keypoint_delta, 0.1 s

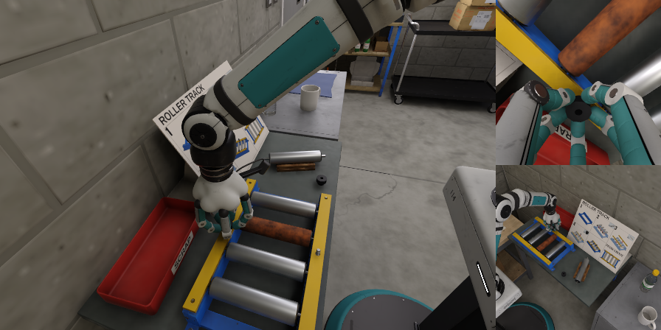R -70 445 347, 0 100 0, -44 0 -90, 24, tips 0 -20 146, 19 -7 146, 11 16 146, -12 15 147, -19 -6 147. Base. Camera 527, -3 63 77, 100 5 0

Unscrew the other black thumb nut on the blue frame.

R501499500480500489518500510t500511494i483505490m491485491r512485489l518508490
